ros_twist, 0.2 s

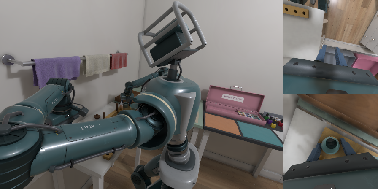R 458 -437 40, 23 -26 -94, -76 -65 -1, 63. L 350 270 206, 1 0 -100, 0 100 0, 30. Base. Camera -58 582 586, 32 -88 -36, -92 -38 10

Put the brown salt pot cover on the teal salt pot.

right_twist: {linear: {x: -0.001, y: 0.000, z: 0.073}, angular: {x: 0.00, y: 0.00, z: 0.00}}
right_gripper: {position: 0.063}
left_twist: {linear: {x: 0.000, y: 0.000, z: 0.000}, angular: {x: 0.00, y: 0.00, z: 0.00}}
left_gripper: {position: 0.030}
cmd_vel: {linear: {x: 0.000, y: 0.000}, angular: {z: 0.00}}
